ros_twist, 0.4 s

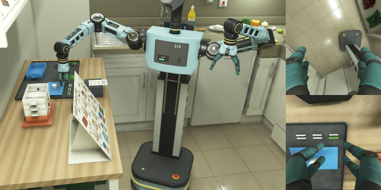R 287 -606 92, 0 0 -100, 91 41 0, 38, tips 19 -27 131, 19 27 131, -19 27 131, -19 -27 131. L 260 309 325, 0 0 -100, -8 -100 0, 112, tips 19 66 131, 19 -66 131, -19 -66 131, -19 66 131. Base. Camera 1710 275 927, -84 -23 -49, -28 96 4

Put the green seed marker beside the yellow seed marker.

right_twist: {linear: {x: 0.005, y: -0.001, z: -0.059}, angular: {x: 0.00, y: 0.00, z: 0.00}}
right_gripper: {position: 0.038}
right_thumb: {thumb_x: 0.000, thumb_y: 0.000, thumb_z: 0.000}
right_index: {index_x: 0.000, index_y: 0.000, index_z: 0.000}
right_middle: {middle_x: 0.000, middle_y: 0.000, middle_z: 0.000}
right_ring: {ring_x: 0.000, ring_y: 0.000, ring_z: 0.000}
left_twist: {linear: {x: 0.001, y: -0.001, z: 0.000}, angular: {x: 0.00, y: 0.00, z: 0.00}}
left_gripper: {position: 0.112}
left_thumb: {thumb_x: 0.000, thumb_y: 0.000, thumb_z: 0.000}
left_index: {index_x: 0.000, index_y: 0.000, index_z: 0.000}
left_middle: {middle_x: 0.000, middle_y: 0.000, middle_z: 0.000}
left_ring: {ring_x: 0.000, ring_y: 0.000, ring_z: 0.000}
cmd_vel: {linear: {x: 0.000, y: 0.000}, angular: {z: 0.000}}
